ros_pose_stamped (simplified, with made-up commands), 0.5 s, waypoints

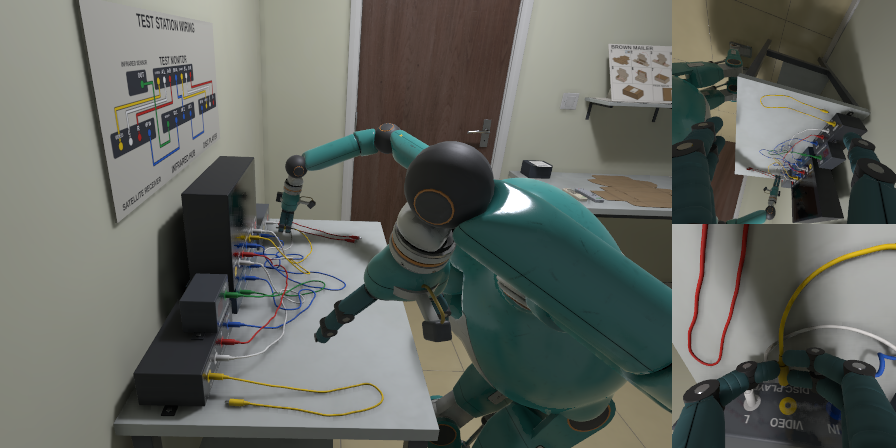R 576 -503 36, 18 -14 -97, 0 99 -14, 4, tips 0 -12 130, 12 7 131, -12 10 131. L 350 386 299, 12 -41 -90, 96 26 1, 126, tips 0 75 145, 12 -74 147, -12 -74 147. Base. Camera 418 820 613, -1 -92 -38, -100 0 4
right_pose: {position: {x: 0.5765, y: -0.5030, z: 0.0359}, orientation: {x: -0.006, y: 0.993, z: -0.069, w: 0.092}}
right_gripper: {position: 0.0037}
right_thumb: {thumb_x: 0.0000, thumb_y: -0.0124, thumb_z: 0.1298}
right_index: {index_x: 0.0115, index_y: 0.0068, index_z: 0.1306}
right_middle: {middle_x: -0.0115, middle_y: 0.0101, middle_z: 0.1314}
left_pose: {position: {x: 0.3503, y: 0.3859, z: 0.2985}, orientation: {x: 0.593, y: 0.775, z: -0.129, w: 0.176}}
left_gripper: {position: 0.1261}
left_thumb: {thumb_x: 0.0000, thumb_y: 0.0751, thumb_z: 0.1454}
left_index: {index_x: 0.0115, index_y: -0.0740, index_z: 0.1466}
left_middle: {middle_x: -0.0115, middle_y: -0.0740, middle_z: 0.1466}
base: {forward: 0.0000, left: 0.0000, turn_left: 0.000}

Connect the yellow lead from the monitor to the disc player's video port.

right_pose: {position: {x: 0.5968, y: -0.5032, z: 0.0306}, orientation: {x: -0.006, y: 0.993, z: -0.072, w: 0.094}}
right_gripper: {position: 0.0000}
right_thumb: {thumb_x: 0.0000, thumb_y: -0.0024, thumb_z: 0.1238}
right_index: {index_x: 0.0115, index_y: -0.0002, index_z: 0.1266}
right_middle: {middle_x: -0.0115, middle_y: 0.0001, middle_z: 0.1264}
left_pose: {position: {x: 0.3502, y: 0.3861, z: 0.2984}, orientation: {x: 0.593, y: 0.775, z: -0.130, w: 0.177}}
base: {forward: -0.0001, left: 0.0000, turn_left: 0.000}
